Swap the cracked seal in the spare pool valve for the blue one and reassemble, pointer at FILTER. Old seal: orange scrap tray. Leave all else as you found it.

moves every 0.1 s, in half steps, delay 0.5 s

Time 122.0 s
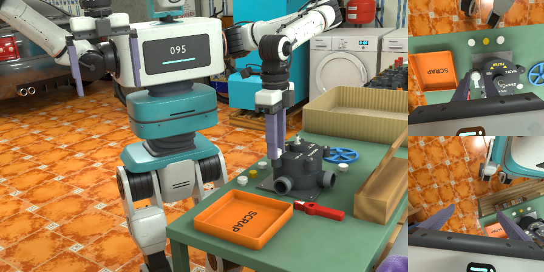C520 R436554501500600500592500539128e365491523 L536603497500600500571500570035e581524556

L500500500500608498500
L498500500500608500500
L500500500500606500500e504512501
L502500500500606500500
L500500500500608500500e502506500
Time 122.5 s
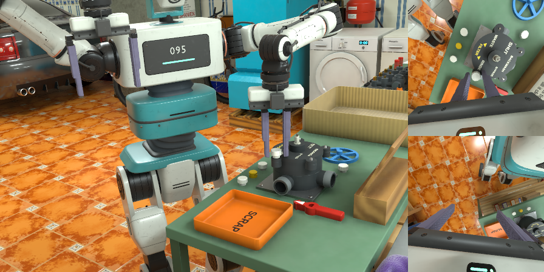C520 R436554501500600500592500539128e365492523 L536603497499600500599501485035e582528556

L500500500500608500500
L500500500498608500500
L500500500498606500500e500502500
L500500500500606500500
L498500500500608500500
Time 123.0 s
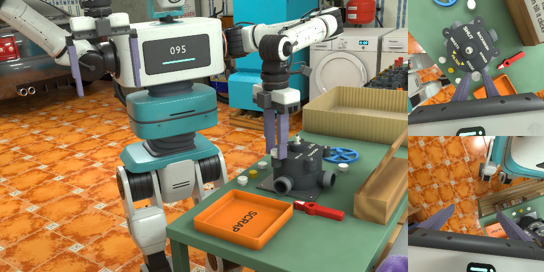C520 R437554501500600500592500539128e365491523 L536603497500600500538500408035e583530556

L500500500500608500500
L500500500500608498500e502506500
L500500500500606500500
L500500500500606500500e500500500
L500500500500600500465
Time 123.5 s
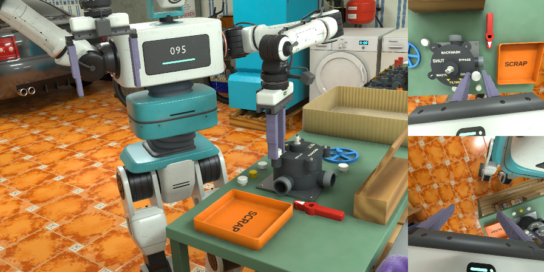C520 R436554501500600500592500539128e365492523 L536603497500600500432500426035e583533556

L500500500500566500500
L500502500500526500500
hold
L500498500500488500500
L500498500500448500500
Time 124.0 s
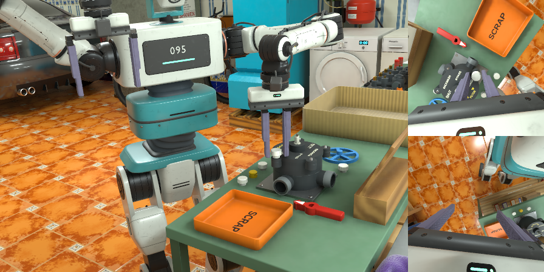C520 R437554501500600500592500539128e365491523 L536603497500600500402500518035e583534555

L500498500500410500500e498492500
L500498500500394500500
L500498500500392500500
L500498500500392500500e500488502
L500498500500392500500
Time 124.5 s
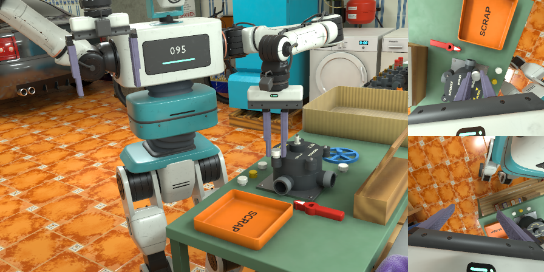C520 R437554501500600500592500539128e365492523 L536603497500600500401500512025e583535555

L500498500500390500500
L500498500500390500500e500490502
L500498500500392500500
L500498500500392500500
L500498500500390500500e498486501
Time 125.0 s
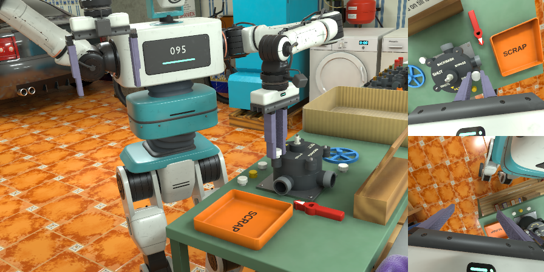C520 R437554501500600500592500539128e365492523 L536603497500600500431500428025e583533556

L500498500500390500500
L500498500500392500500
L500498500500392500500e498486501
L500498500500390500500
L500498500500390500500
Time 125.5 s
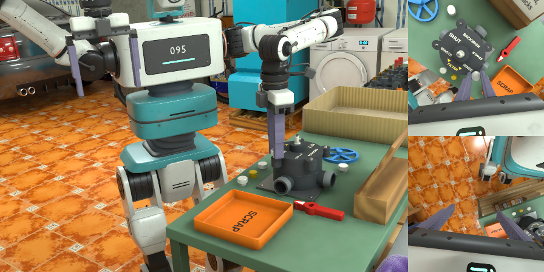C520 R437554501500600500592500539128e365492523 L536603497500600500537500407025e582530556

L500498500500392500500e498488501
L500498500500392500500
L500498500500390500500
L500498500500390500500e498488501
L500498500500392500500
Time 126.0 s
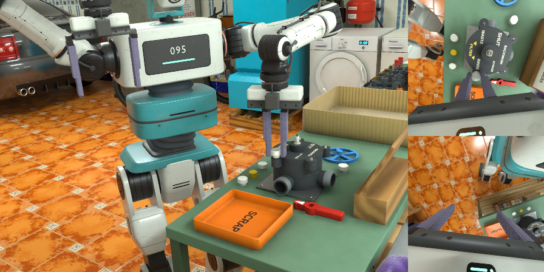C520 R437554501500600500592500539128e365491523 L536603497500600500597500476025e582527556

L500498500500392500500e495480503
L500498500500390500500
L500498500500390500500
L500498500500392500500
L500498500500398500510e495482503
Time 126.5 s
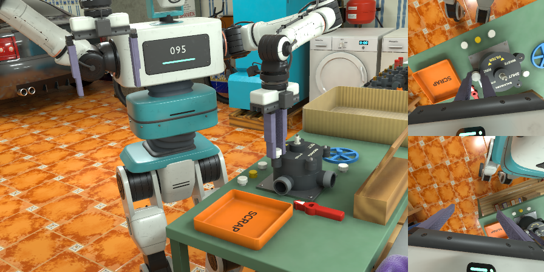C520 R436554501500600500592500539128e365491523 L536603497500600500562500578025e581524556

L500498500500436500500
hold
hold
hold
L500500500500500500500
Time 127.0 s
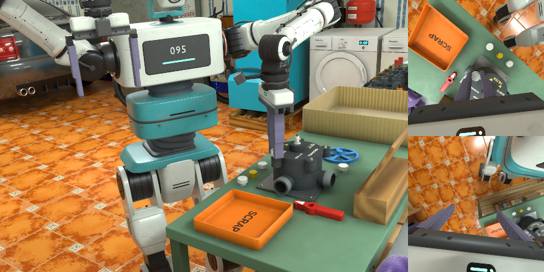C520 R437554501500600500592500539128e365491523 L536603497500600500474500597025e580521556

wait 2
L500502500500546500500
L500502500500594500500
L502500500500608500500e506512501
L502500500500608500500
L500500500500608500500
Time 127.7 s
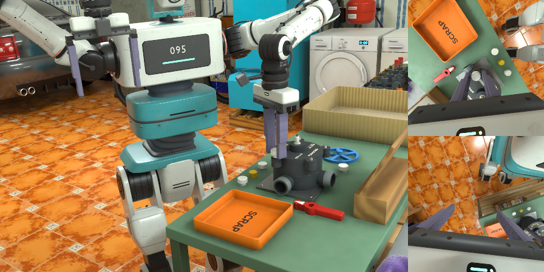C520 R437554501500600500592500539128e365491523 L536602497500600500457500590035e579519556

L498500500500608500500e504512499
L500500500500608500500
L500500500500610500500
L500500500500610500500e502508500
L500500500500608498500
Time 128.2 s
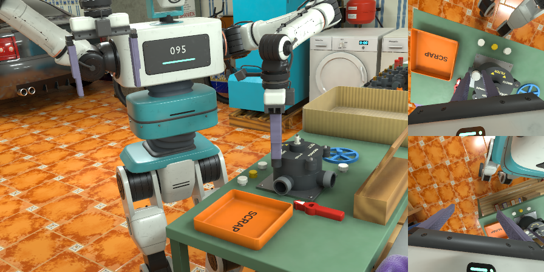C520 R436554501500600500592500539128e365492523 L536603497500600500541500591035e581524556

L500500500499608498500
L500500500500608500500e504510501
L502500500500608500500
L500500500500608500500
L500500500500608500500e500506498
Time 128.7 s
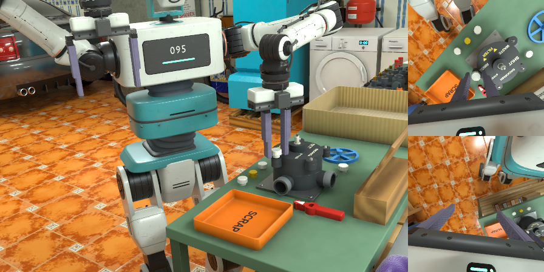C520 R437554501500600500592500539128e365492523 L536602497500600500599500510035e582527556

L500500500500608500500
L500500500500610500500
L500502500500610500500e502508500
L500500500498608500500
L498500500498608500500
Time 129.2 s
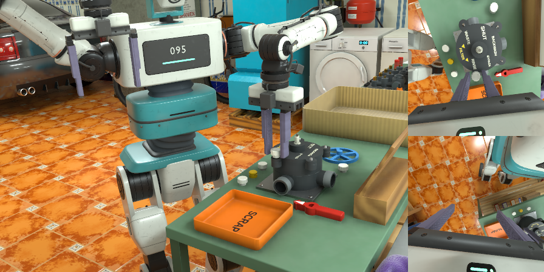C520 R437554501500600500592500539128e365491523 L536602497500600500560500420035e583530556

L500500500500608500500e499504498
L500500500500608498500
L500498500500608500500
L500500500500602500465
L500502498500566500500e500498500
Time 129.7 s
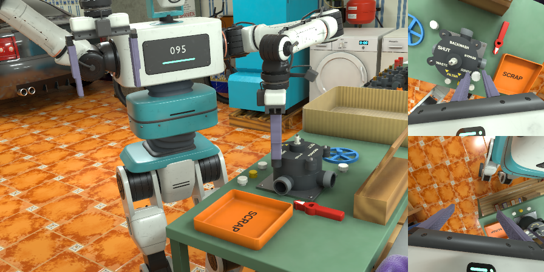C520 R436554501500600500592500539128e365491523 L536602497500600500470500405035e583532556

L500502500500526500500
hold
L500500500500488500500
L500498500500448500500
L500498500500410500500
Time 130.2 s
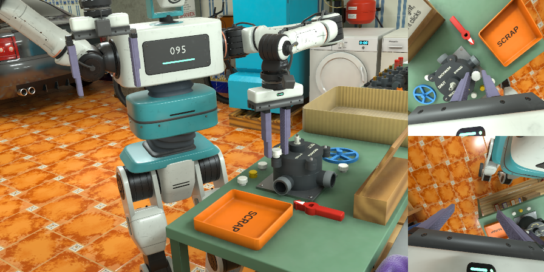C520 R436554501500600500592500539128e365492523 L536602497500600500403500475035e583534555

L500498500500394500500
L500498500500392500500e500490502
L500498500500392500500
L500498500500390500500e500490502
L500498500500390500500
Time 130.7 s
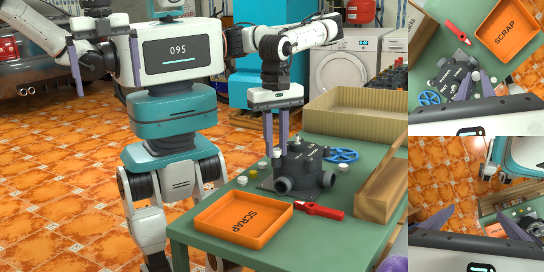C520 R437554501500600500592500539128e365491523 L536603497500600500405500470025e583533555

L500498500500392500500e500490502
L500498500500392500500
L500498500500390500500e498488501
L500498500500390500500
L500498498500392500500
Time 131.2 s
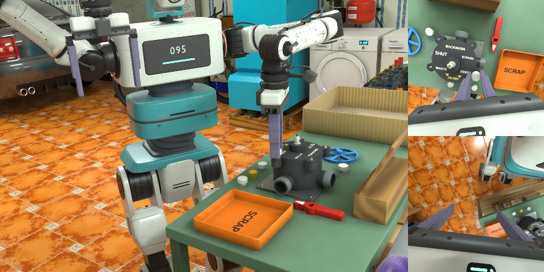C520 R437554501500600500592500539128e365491523 L536603497500600500477500403025e583532556

L500498498500392500500e496486499
L500498498500390500500
L500498498500390500500
L500498498500390500500e496484501
L500498498500390500500
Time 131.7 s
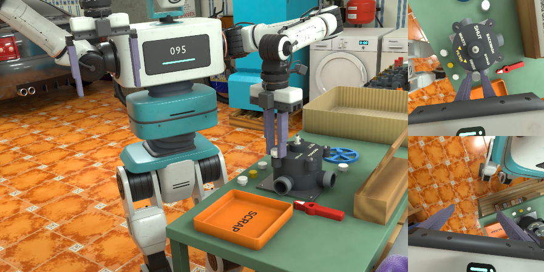C520 R436554501500600500592500539128e365492523 L536602497500600500579500439025e582529556

L500498498500392500500
L500498498500392500500e498488501
L500498498500390500500
L502498499500390500500e496486501
L502498499498392500500
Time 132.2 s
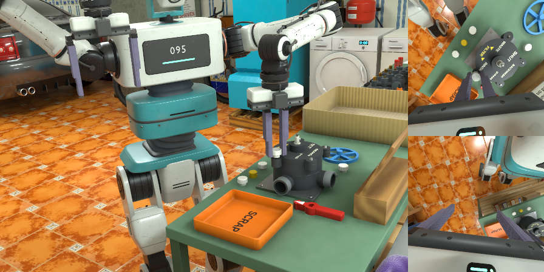C520 R436554501500600500592500539128e365491523 L536602497500600500592500538025e581525556

L502498499498392500500e495482503
L502498499500398500510
L502498500498436500500
L502498500498478500500
hold
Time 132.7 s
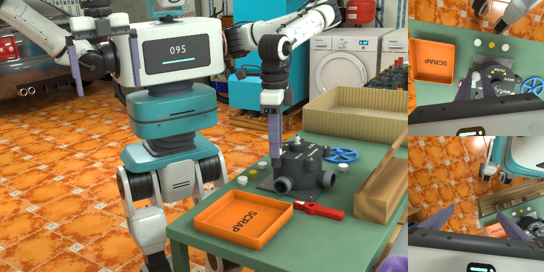C520 R436554501500600500592500539128e365491523 L536602497500600500524500597025e580523556

hold
L500502500
hold
hold
hold
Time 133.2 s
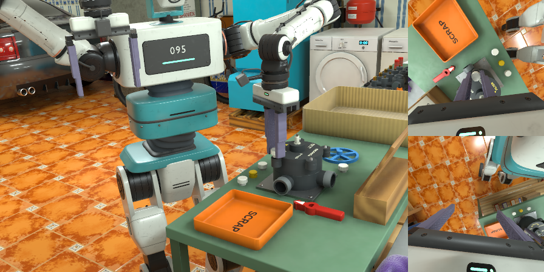C520 R437554501500600500592500539128e365491523 L536602497500600500455500589035e580520556

L500500502500544500500
L500500500500586500500e504508501
L500500500500600500500
L500498500500600500500
L500500500500600500500e502510499
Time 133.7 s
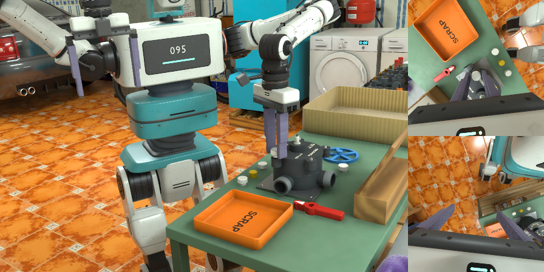C520 R437554501500600500592500539128e365491523 L536602497500600500456500590035e580520556

L500500500500600500500
L500500500500600498500
L500500500500600498500
L500500500500602500500e502510499
L500500500500602500500
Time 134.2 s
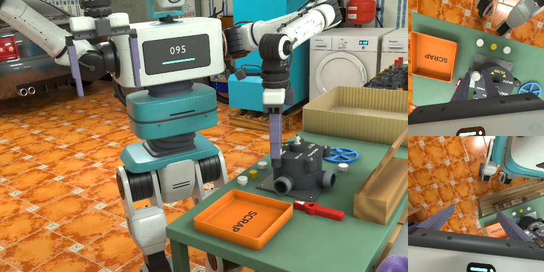C520 R436554501500600500592500539128e365491523 L536602497500600500534500594035e581523557

L500502500500600500500e504510501
L500500500500600500500
L500500500500600500500e502506500
L500500500500600500500
L500500500500600500500
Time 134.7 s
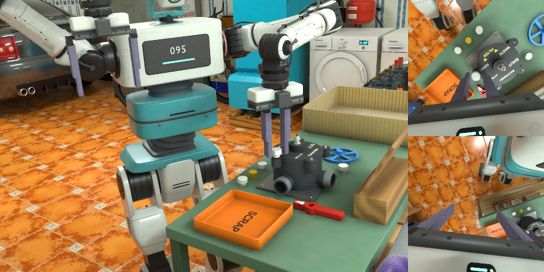C520 R437554501500600500592500539128e365491523 L536602497500600500597500525035e582526556

L500500500500600500500e502506500
L500500500498600500500
L500500500498600500500
L500500500500600498500
L500500500500602498500e499502498
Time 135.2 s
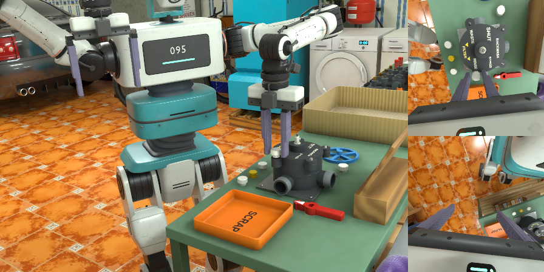C520 R436554501500600500592500539128e365491523 L536602497499600500569500428035e582530556

L500500500500602500500
L500500500500600500500
L500500500500600500500e502506500
L500500500500600500500
L500500500500600500500
